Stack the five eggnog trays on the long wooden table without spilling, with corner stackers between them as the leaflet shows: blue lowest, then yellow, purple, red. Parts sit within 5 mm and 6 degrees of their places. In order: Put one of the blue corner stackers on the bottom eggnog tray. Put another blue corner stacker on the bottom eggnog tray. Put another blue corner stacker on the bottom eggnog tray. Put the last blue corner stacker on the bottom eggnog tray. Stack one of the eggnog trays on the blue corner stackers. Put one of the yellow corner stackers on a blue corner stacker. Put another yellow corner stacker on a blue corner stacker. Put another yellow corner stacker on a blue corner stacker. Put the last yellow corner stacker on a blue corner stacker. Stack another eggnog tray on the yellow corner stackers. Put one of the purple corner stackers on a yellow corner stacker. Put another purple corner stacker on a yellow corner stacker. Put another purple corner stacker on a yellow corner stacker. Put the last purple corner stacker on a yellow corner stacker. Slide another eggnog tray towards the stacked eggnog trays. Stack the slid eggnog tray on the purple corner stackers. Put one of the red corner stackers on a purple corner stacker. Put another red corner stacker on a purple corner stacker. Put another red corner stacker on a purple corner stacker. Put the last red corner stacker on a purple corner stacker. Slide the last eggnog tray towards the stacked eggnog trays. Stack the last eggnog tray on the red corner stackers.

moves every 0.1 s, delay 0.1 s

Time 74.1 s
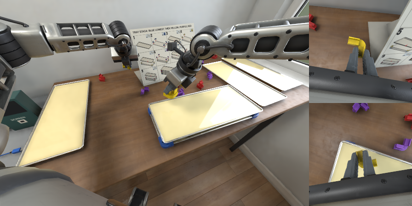C546 R516574336466590526560500580012e591512279 L466574387487582556597499524012e415524315

R536502458499467500500e538514473 L531501451499472501500
R537501458500467500500 L531501451499472500500
R537501458500466500500 L527501454499475500500e540493509
R537502458499466499500 L521502459499479500500e535485504
R537501459499466499500 L513501472499486500500e525486501
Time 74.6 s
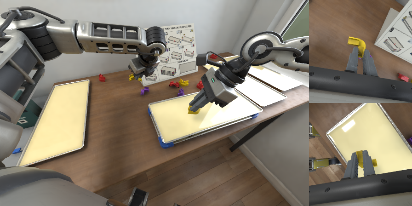C546 R536575313457590502501499600012e612520263 L482575361461582543573499568012e434521321

R538502459499467500500 L507501485499493500500e514492500
R538502459499467500500 L502501494499497500500e506497500
R538501459499467499500 Le502499500
R535501463499470499500 L500500500
R530501470499475500500
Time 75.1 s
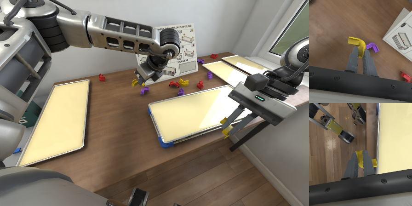C546 R556575291465591477442499582012e622525249 L486575353455582536563500578012e440517321

R520501480499483500500
R510501490499491499500
R504501496
hold
hold
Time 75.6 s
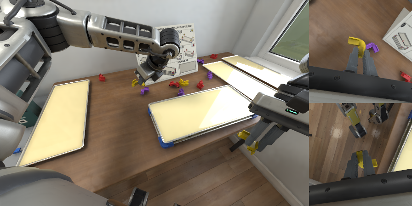C546 R566575281473591467422500563012e625526242 L486575353456582536563500577012e441517321

hold
hold
B499500495
B498500485
B498500474
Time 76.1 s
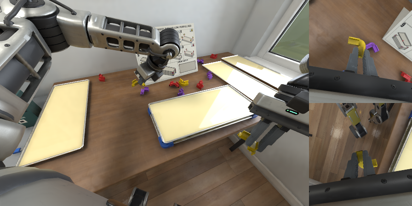C546 R566575281474591467422500563012e625526242 L486575353456582536563500577012e441517321

L501500499 B497500464
L501500500 B496500455
R501500499 L501500500 B494500447
B493501439
B493501433
